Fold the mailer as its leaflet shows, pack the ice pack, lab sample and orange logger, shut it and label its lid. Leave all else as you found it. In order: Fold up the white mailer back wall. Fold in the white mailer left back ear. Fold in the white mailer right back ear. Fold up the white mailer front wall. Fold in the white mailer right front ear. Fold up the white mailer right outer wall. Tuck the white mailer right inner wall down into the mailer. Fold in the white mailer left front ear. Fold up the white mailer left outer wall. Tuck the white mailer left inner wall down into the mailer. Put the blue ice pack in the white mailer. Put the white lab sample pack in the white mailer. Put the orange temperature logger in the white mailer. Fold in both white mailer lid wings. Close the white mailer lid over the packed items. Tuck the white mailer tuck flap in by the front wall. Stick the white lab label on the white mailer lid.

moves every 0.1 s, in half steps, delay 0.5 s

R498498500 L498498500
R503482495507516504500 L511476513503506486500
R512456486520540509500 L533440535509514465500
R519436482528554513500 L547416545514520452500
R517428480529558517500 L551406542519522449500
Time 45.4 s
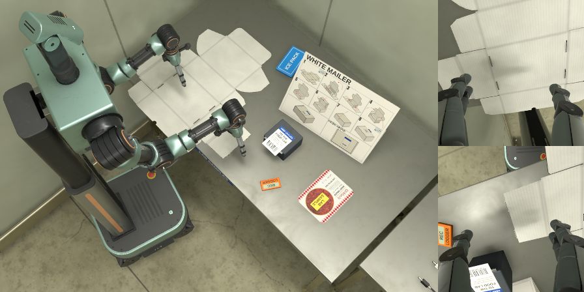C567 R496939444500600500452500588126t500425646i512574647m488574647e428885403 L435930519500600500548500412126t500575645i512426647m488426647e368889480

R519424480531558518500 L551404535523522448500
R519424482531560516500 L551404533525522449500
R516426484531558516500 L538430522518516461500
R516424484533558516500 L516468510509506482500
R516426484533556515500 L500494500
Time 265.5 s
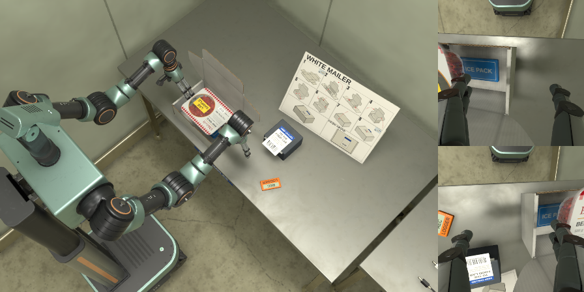C567 R496929436491599514433483573126t500425645i512574647m488574647e445885372 L440929497514599490433517572126t500576645i512425647m488425647e372885451

B500503500
B500502500
hold
Ri500507497
Lm500487494
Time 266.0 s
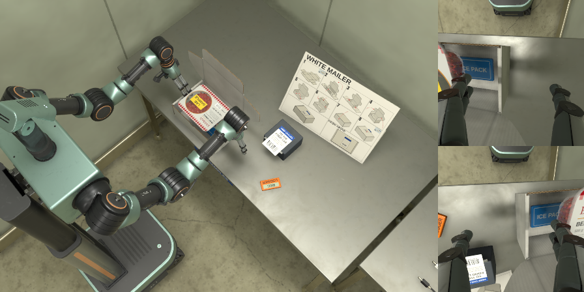C567 R493929440491599514433483573126t500425645i512574647m488574647e442885376 L437929500514599490433517572126t500576645i512426647m488427647e369885455

hold
hold
R496496509 L507496496
R501498513 L513498499
R506502518502498500500 L517502504
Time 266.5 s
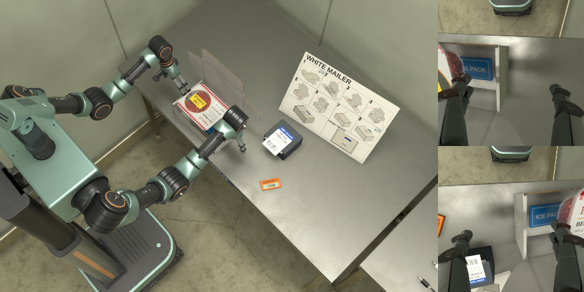C567 R493929441491599514434483573126t500425645i512574647m488574647e442885377 L437929501514599490433517572126t500576645i512426647m488427647e369885455

R509508523 L520508509
R507516522 L519516507
R504524517500498498500 L514526501500500500500
R498532510499498498500i500506496 L507532496502500500500
R492538506499500498500 L504538493504500501500
R491538504497500495500 L502540490505502503500
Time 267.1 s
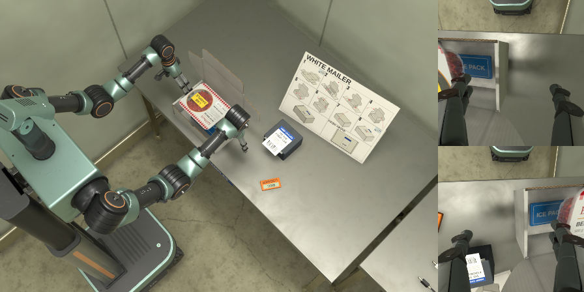C567 R495930442491599514433483573126t500425645i512574647m488574647e443883378 L439930503514599490433517572126t500576645i512426647m488426647e370884457

R493538504496498493500i500507497 L504538493507502506500
R493532504494498490500 L504532493509502506500
R493526504492500490500 L504528493511500507500m500489495
R493520504490500489500 L504520491510500509500
R493514504490500489500 L504512491510502509500
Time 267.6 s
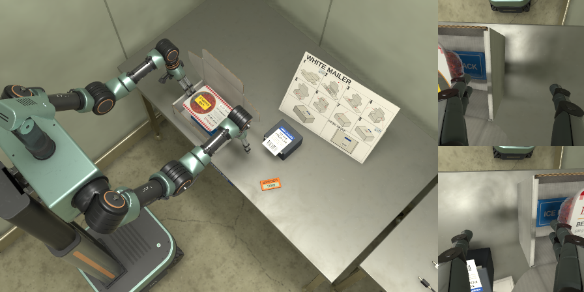C567 R497940444493599512433486573126t500425645i512573646m488574647e445880380 L441940505512599492432514572126t500576645i512426646m488426646e372881459

R491508504492500492500 L504506493511502507500i500497498
R491502504494498492500i500507498 L502504490509500506500
R492496506495498495500m500508496 L502500490507500504500m500491495
R493496504497500497500 L504496491503502503500
hold
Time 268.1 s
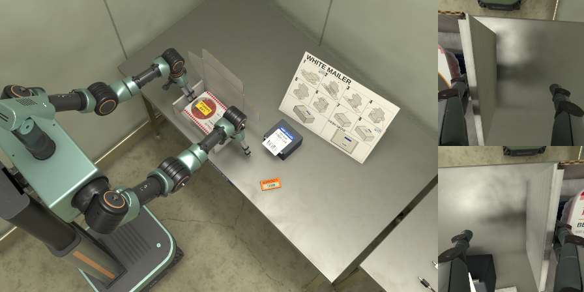C567 R498949444502600503432499573126t500425645i512574646m488574647e443879383 L440949506503600501431502573126t500576645i512425646m488425646e375879457

L504498491500500500500
Ri500505497 Lm500491496
R491498504i500504497 L502498490
Rm500508496
Li500495499m500492496
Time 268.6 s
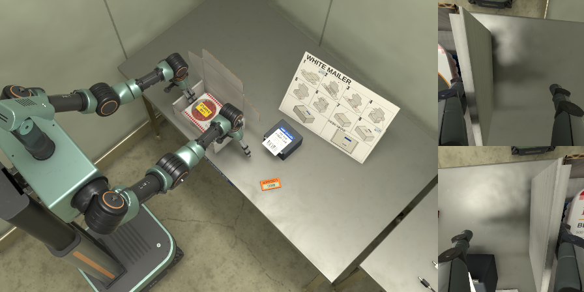C567 R498950444507600497432507573126t500425645i512576647m488575646e442877386 L440951506497600507432493573126t500576645i512427646m488425646e377878455

Ri500506498m500508496
R494498500 L501498494i500496499
R497498497 L499496496m500492496
R499496498 L497494497
R499490498i500503498m500506497 L496490499i500498499m500494497
R499482496i500502499m500505498 L496482499i500499499
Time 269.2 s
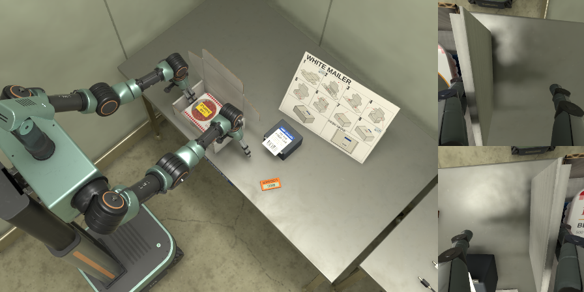C567 R498950444507600497432507573126t500425645i512574646m488574646e442877386 L440951506498600507432493573126t500576645i512426646m488425646e377878456

R498474493i500501499 L494474499
R500462494m500503499 L494462500i500501500m500496498
R501452494i500499500 L494452500
R501436494m500502499 L496436501
R500428494m500501500 L496428501i500501500m500498499
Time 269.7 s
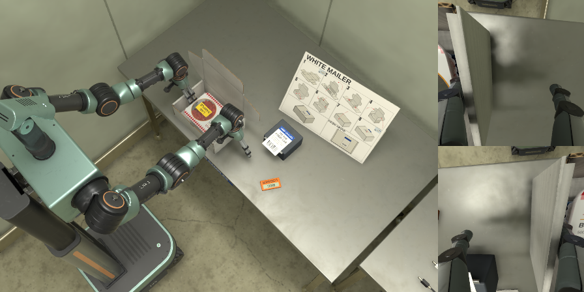C567 R498950444507600497432507573126t500425645i512577646m488577645e443877386 L440950506497600507432493573126t500576645i512423646m488423646e377878455

R501426496i500498501m500500501 L496426501m500499500
R501434496m500499500 L494434499i500501501m500501501
R499458496m500498500 L496458499m500502501
R497482497m500498500 L498480500m500502501
R499494498500500500500m500498501 Li500501500m500503501
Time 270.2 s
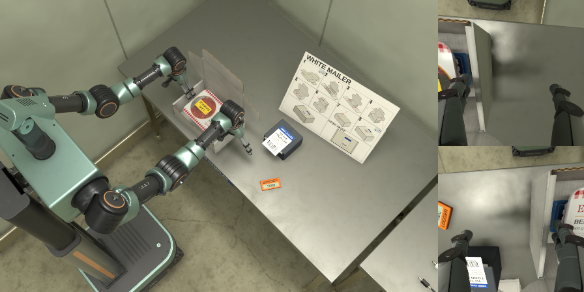C567 R499940443507600497432507573126t500425645i512576645m488578645e441879385 L439940507497600508432493573126t500576645i512424646m488422645e376880454

Lm500503501
hold
hold
R522510477505500503500 L514522495493500486500
R545524460508502508500 L531548493488502472500
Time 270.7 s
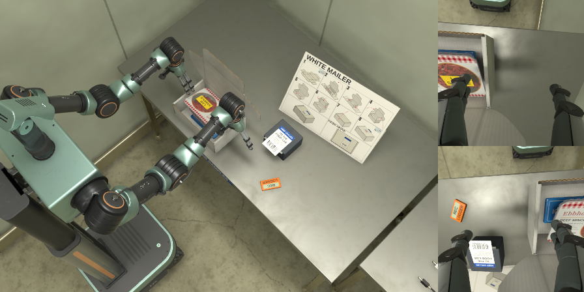C567 R499927442507600497432507573126t500425645i512574646m488576646e441878385 L438927507498600508432493573126t500576645i512425647m488423645e377879454

R542536463506502508500 L531560491486500472500
R526544478505500503500 L525560492485500476500
R506552493 L514558493488500483500
R494554500 L506552493490500489500
R490544506 L501542494494500492500
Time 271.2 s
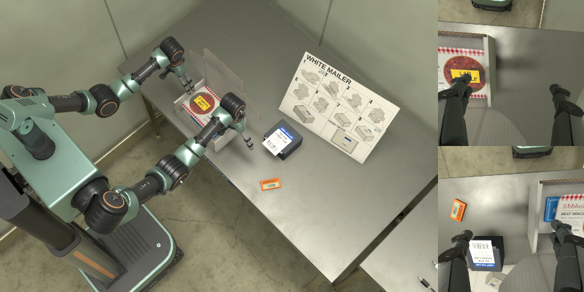C567 R501928441507600498432506573126t500425645i512574646m488575646e443879384 L440929507502600505432497573126t500576645i512426647m488426646e376879455

R490528506 L499532496
R493514504 L501524496
R495504503 L501516494500500500500
L503514488
R498498500 L506510483i500503502
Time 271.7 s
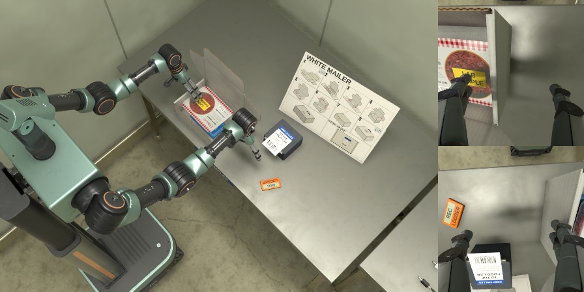C567 R507941436503600502432500573126t500425645i512574646m488574647e448879379 L447945505520598493433519572126t500576645i512426647m488426646e373880459

L507508479i500504502m500502501
L507506479i500506503
L506506477i500507503
L505506479i500507503m500502501
L502508484i500507503
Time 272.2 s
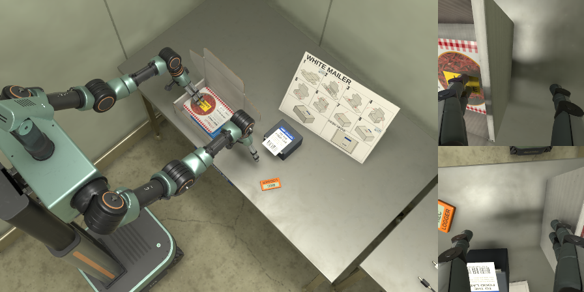C567 R506945437503600502432501573126t500425645i512574646m488574647e448878380 L448951504523597491434522572126t500576645i512423645m488425646e373878460

Li500507503
Li500507503
Li500507503
Li500507503
Ri500501500 L494512490
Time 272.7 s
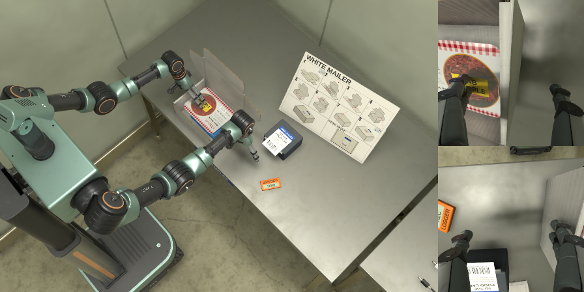C567 R506945437503600502432500573126t500425645i512574647m488574647e447878380 L451951500524597491434523571126t500576645i512424646m488426646e375879458

L495516486501500504500i500507503
Rm500501499 L500516482500500502500i500508503
L503516480
L503516478501502502500
Rm500501500 L504516476500502502500i500508503
L506516475
L506516475501500504500
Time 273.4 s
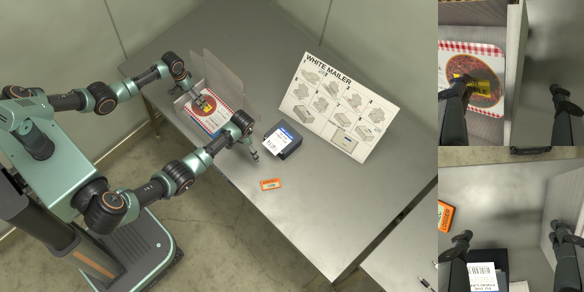C567 R506945437503600502432501573126t500425645i512574647m488574647e448878380 L451951499525596489434525571126t500575645i512425646m488426647e375879457

L503514480
Ri500502499
hold
Rm500501499 Lm500500499
R501496496 Li500508503m500500499
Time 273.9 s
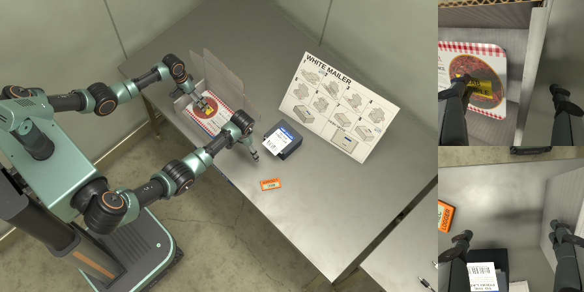C567 R506945437503600502432501573126t500425645i512573647m488573647e448878380 L454952495527595486435529570126t500575645i512425646m488426647e375879457

R508486484 L496500493
R518470467m500501500 L495484495m500500501
R529452451i500499500 L492464500508500508500
R530442437500502502500m500499500 L486448507510500509500
R523458415500508502500 L480440514510500509500i500498499
R515486397499514504500 L472440520510500509500i500494498
R514498388499516504500 L461440525512500511500i500494498
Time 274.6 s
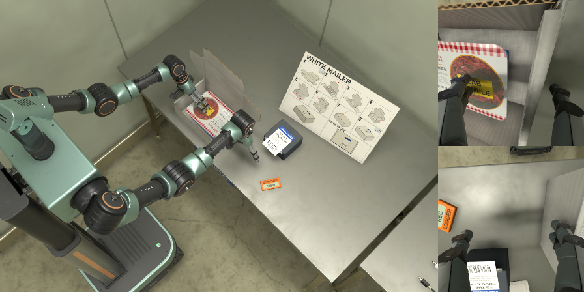C567 R506944436503600502432501573126t500425645i512575646m488574646e448879379 L454951494527595486435529570126t500575645i512426647m488427646e375879456

R513498384500516502500m500501500 L448442528511502515500
R511498383500516500500 L439446530510502517500i500498499
R510496387500518500500 L435456523505496514500
R512494387500518500500 L439468489492476500500
R510494387500516500500 L446480453477456486500
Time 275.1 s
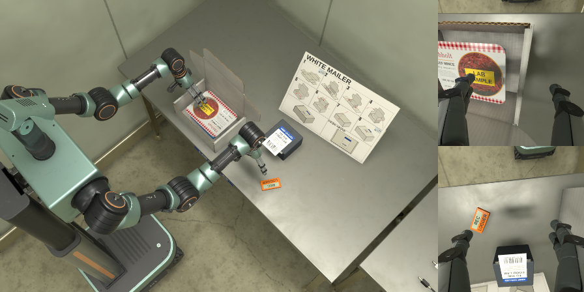C567 R513935417502600502436500577126t500425645i512574646m488573646e451886365 L451939497521598493433520572126t500575645i512430648m488426647e374882453

R510494385500516498500 L447484431470448478500
R510494385500516498500 L445482422471446476500
R508496385500516500500 L442482420471444474500
R508500386500514500500 L442480420471446474500
R510498387498514500500 L442480418473446477500
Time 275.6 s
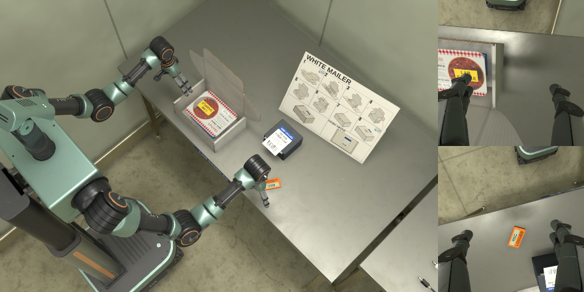C567 R517934386502600502449499586126t500425645i512574646m488575646e453891337 L435926502512599498427510568126t500575645i512426647m488426647e369887453

R508496395498516500500 L443478416472444481500
R504496435 L445476414471442484500
L452474420472446489500
R498498500 L469484449481466493500
hold
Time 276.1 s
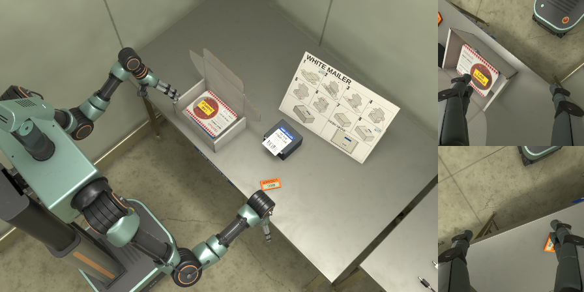C567 R520934354503600502462499593126t500425645i512574646m488575646e455880304 L421922482538591485410541518126t500575645i512426647m488426647e345902441

hold
hold
hold
hold
R494496499 L494498499
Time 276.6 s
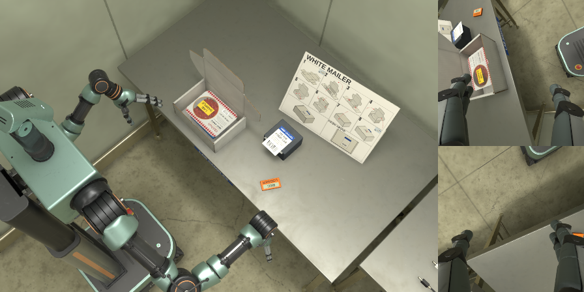C567 R521933340503600501469500595126t500425645i512574646m488574646e456869291 L409916461556582488420550467126t500575645i512426647m488426647e326907420

hold
L496498501
hold
hold
hold
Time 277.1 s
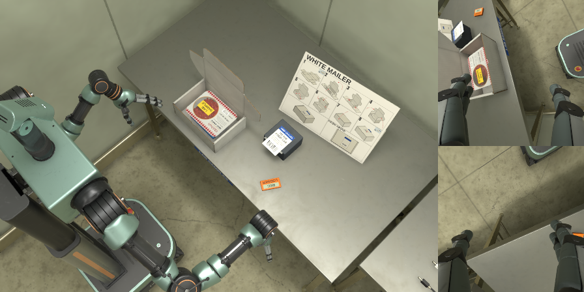C567 R521933340503600501469500595126t500425645i512574646m488574646e456869291 L409916462556582488420550467126t500575645i512426647m488426647e326907420

B502503503
B509511512
B519522524
L497502512498500500500 B527533535
R496496516498502500500 B533542543
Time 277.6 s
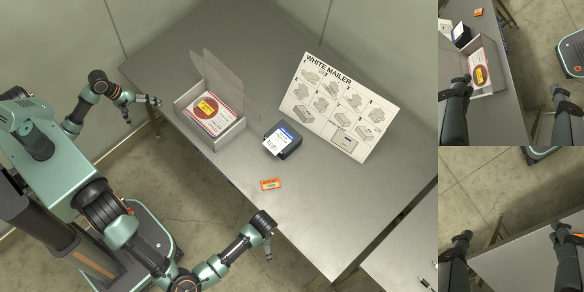C567 R521933340503600501469500595126t500425645i512574646m488574646e456869291 L408916462556582488420550467126t500575645i512426647m488426647e325907421

B536546548
L495500503 B536545548
B532542544
B527535537
B519524527
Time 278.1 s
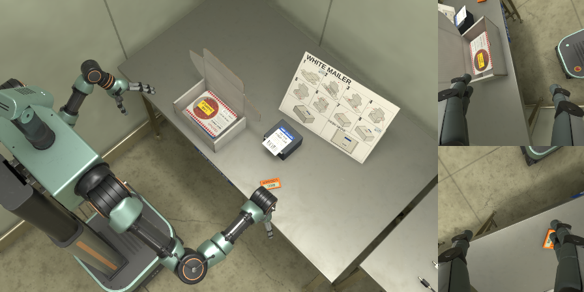C567 R521933367503600502461499592126t500425645i512574646m488574646e460869309 L400915479557582493423550460126t500575645i512426647m488426647e321907431

B511513515
hold
L504496491
hold
hold
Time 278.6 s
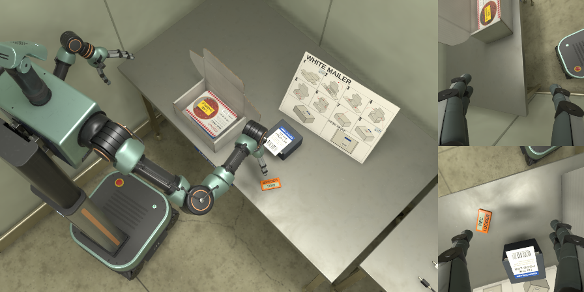C567 R515933424503600501448500585126t500425645i512574646m488574646e465869356 L377916515557582501430550448126t500575645i512426647m488426647e307907453

hold
hold
hold
hold
hold
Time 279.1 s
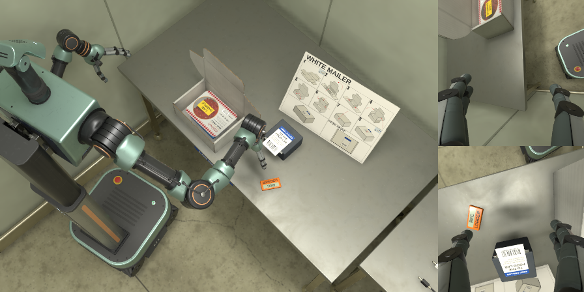C567 R515933427503600502446500584126t500425645i512574646m488574646e465869363 L375915515557582503431550447126t500575645i512426647m488426647e305907456

hold
hold
hold
hold
hold
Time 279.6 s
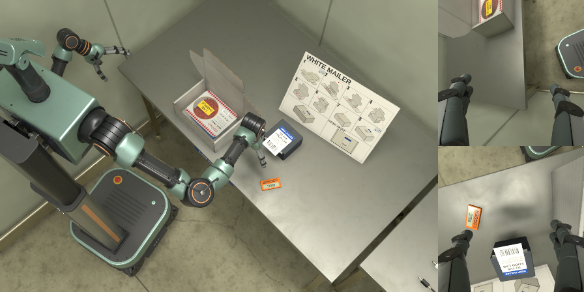C567 R515933428503600502446500584126t500425645i512574646m488574646e465869364 L375916517557582502431550447126t500575645i512426647m488426647e305907456

hold
hold
hold
hold
hold
R520512468500514498500t500509500i500491500m500490500
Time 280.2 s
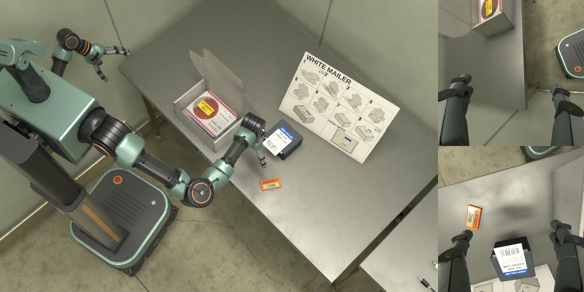C567 R515933428503600502446500584126t500425645i512574646m488574646e465869364 L375916517557582502431550447126t500575645i512426647m488426647e305907456

R545530437503528497500t500513500i500487500m500487500
R554536425503532495500t500512500i500488500m500488500
R554534425503532495500t500508500i500489500m500488500
R552534424504534493500t500506500i500488500m500488500
R548532432504530493500t500505500i500488500m500488500
R529522458503518495500t500506500i500488499m500488498
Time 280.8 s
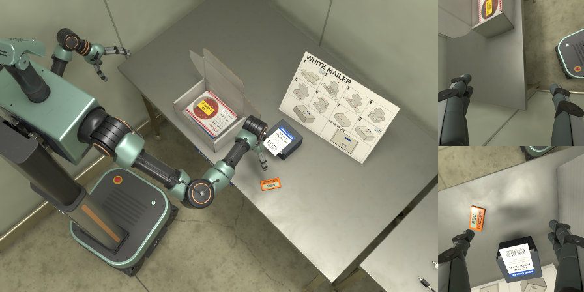C567 R518935424504600502452500588120t500431646i512568647m488568647e465868363 L375916517557582502431550447126t500575645i512426647m488426647e305907456

R507512487t500507500i500488493m500488493
R499508498t500508500i500488489m500488489
R496506501t500509499i500495493m500494493
R496506499t500509495i500497494m500497495
R498506500t500509491
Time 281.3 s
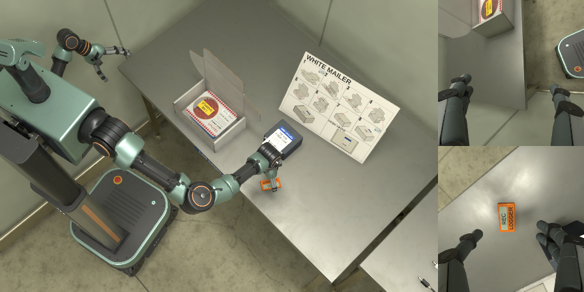C567 R532945405509600504480498598089t500444646i512549647m488549646e466862358 L375916517557582502431550447126t500575645i512426647m488426647e305907456

R498504500t500507491m500499498
R496506499t500505493
R496506499t500503499i500499499m500499499
R498506501t500503502i500496499m500496499
R498506500t500500499i500501500m500501500
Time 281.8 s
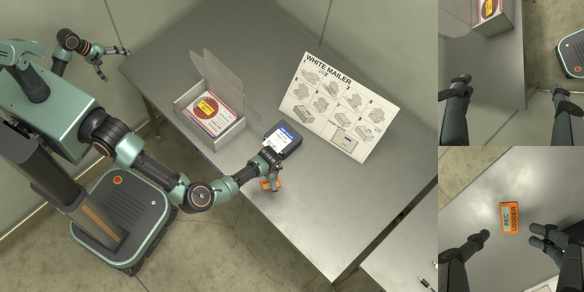C567 R533948404510599504480498598062t500457643i512536636m488536636e465864358 L375916517557582502431550447126t500575645i512426647m488426647e305907456

R498506500t500500497
R498506500i500502501m500502501
R496506499
R496506499
R498506500
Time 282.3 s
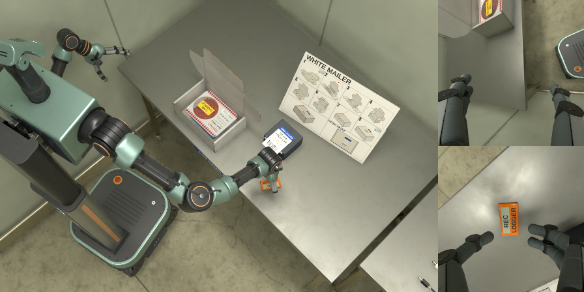C567 R533951404510599504480498598052t500464637i512533634m488533634e464867360 L375916517557582502431550447126t500575645i512426647m488426647e305907456

hold
hold
hold
hold
hold
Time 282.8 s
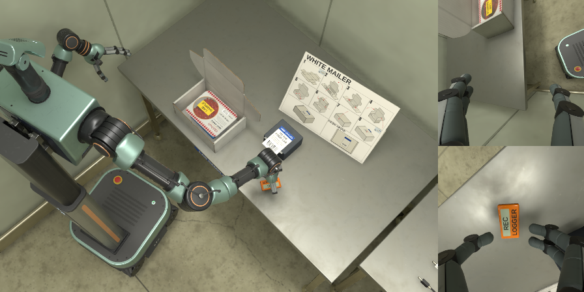C567 R533953404510599504480498598054t500464633i512535635m488535635e463869361 L375916517557582502431550447126t500575645i512426647m488426647e305907456

R498496501
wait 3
R497528497500502500500
R495554495
R495552495
R499534498
R498518500
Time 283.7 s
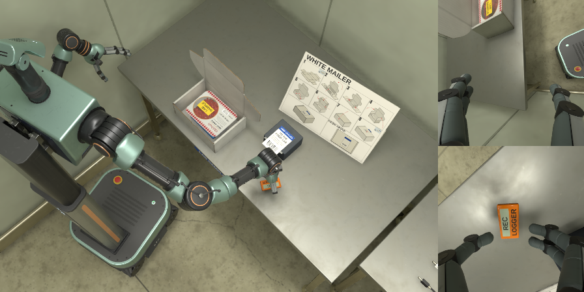C567 R533953404510599504480498598054t500464633i512535635m488535635e463870361 L375916517557582502431550447126t500575645i512426647m488426647e305907456

hold
hold
Rt500500501
Rt500503498i500496496m500496495
R497506497t500505497i500495497m500495496
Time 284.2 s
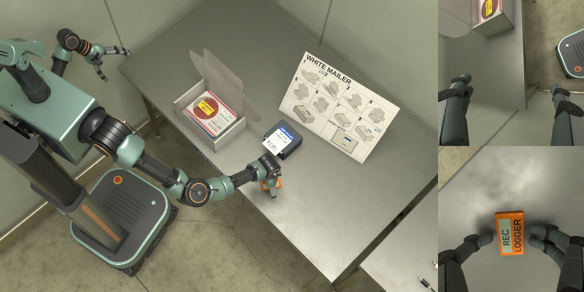C567 R533964404510599504481498598054t500464633i512535634m488535635e461876367 L375916517557582502431550447126t500575645i512426647m488426647e305907456

R496508499i500495497m500496497
R498506501i500496499m500496499
R498506500i500495500m500495500
Rt500501500m500495499
R497506497t500507500i500496501m500495500
Rt500501500i500496501m500498500
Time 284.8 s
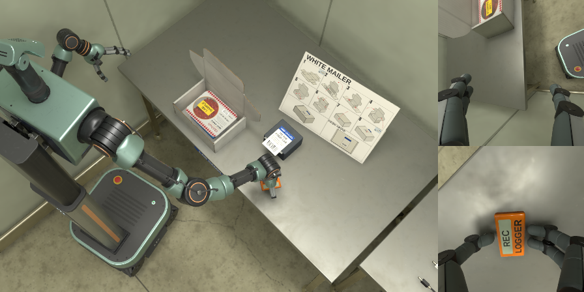C567 R533965403510599503481499598048t500467631i512532632m488532632e461877368 L375916517557582502431550447126t500575645i512426647m488426647e305907456

Ri500500501m500499500
Rt500503499i500497500m500496498
Rt500508498i500495499m500493497
Rt500510497i500493498m500491497
Rm500492497
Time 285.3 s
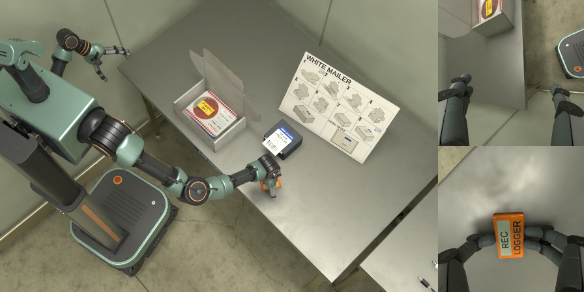C567 R533966404510599504481498598039t500470629i512527630m488526631e461877369 L375916517557582502431550447126t500575645i512426647m488426647e305907456

Rt500510497i500492499m500491497
hold
R497502497
R497496497
R497488497
R497482497
R498472500
R498450500
R498436500
R496454499
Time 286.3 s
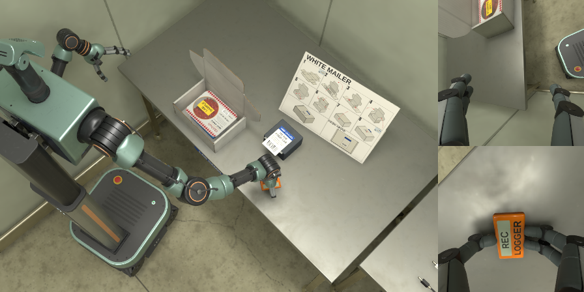C567 R532966404510599504481498598037t500472629i512526630m488525630e461877369 L375916517557582502431550447126t500575645i512426647m488426647e305907456

hold
R498496500
hold
R493492504
R465472533500488500500
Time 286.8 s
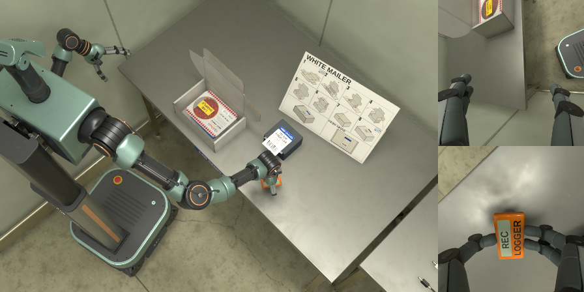C567 R533956404510599503481498598037t500472629i512526630m488525630e463871362 L375916517557582502431550447126t500575645i512426647m488426647e305907456

R436452560500476500500
R418444572498472500500
R414446571498472501500
R414446573498472500500
R416444574499472498500
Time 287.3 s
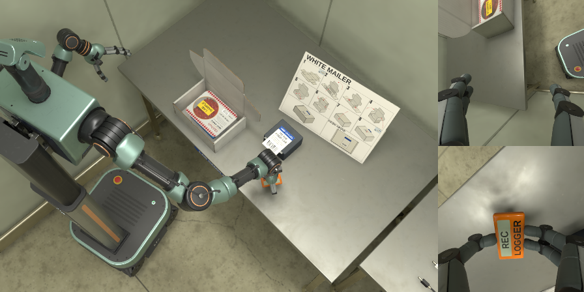C567 R532954404510599504481498598037t500472629i512526630m488525630e463869361 L375916517557582502431550447126t500575645i512426647m488426647e305907456

R418442574499472496500
R421440575501472494500
R421452577503470497500
R419468579502468500500
R414490580501466502500
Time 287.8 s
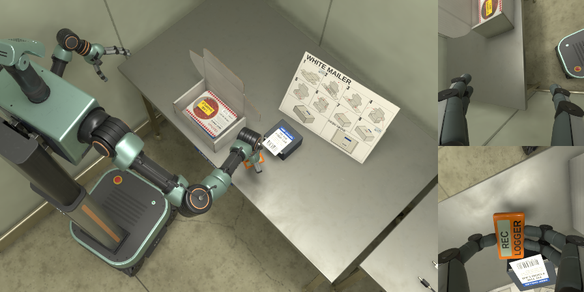C567 R512941422509599504458500591037t500472629i512526630m488525630e463864356 L375916517557582502431550447126t500575645i512426647m488426647e305907456

R412508579501466504500
R410516581500466506500
R420516579499468506500
R467520568499480504500
R516528551
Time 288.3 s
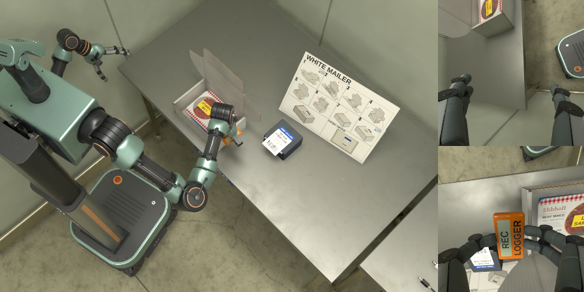C567 R491928444511599508434501575037t500472629i512526630m488525630e457879365 L375916517557582502431550447126t500575645i512426647m488426647e305907456

R530546528i500492497m500492498
R517560513500500500500
R506552501
R498536500
R496528499
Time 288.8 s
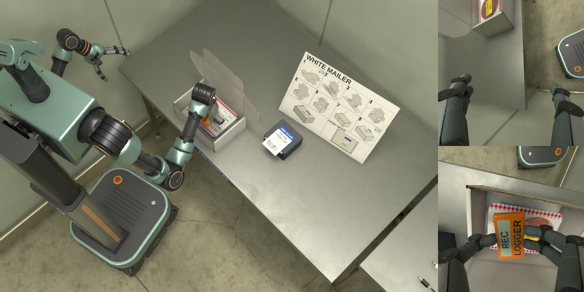C567 R472932465504599510416498554037t500472629i512526630m488525630e436900392 L375916517557582502431550447126t500575645i512426647m488426647e306907456

R497524497
R499514498
hold
hold
hold
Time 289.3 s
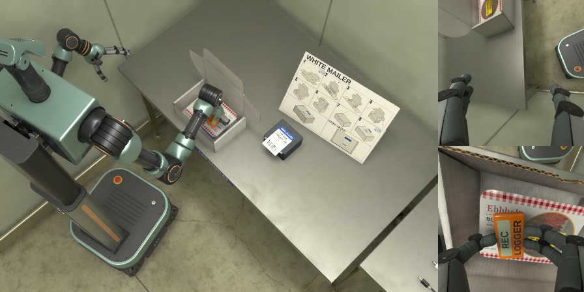C567 R477945469504599509416498554037t500472629i512526630m488525631e433901397 L375916517557582502431550447126t500575645i512426647m488426647e305907456

R498496500t500505499i500496499m500496499
Rt500501500i500499500m500499500
R498492500t500499500i500501500m500501500
R498488500t500497500i500503500m500503500
R499474498t500496500i500504500m500504500
R497456497t500494503i500508505m500509504
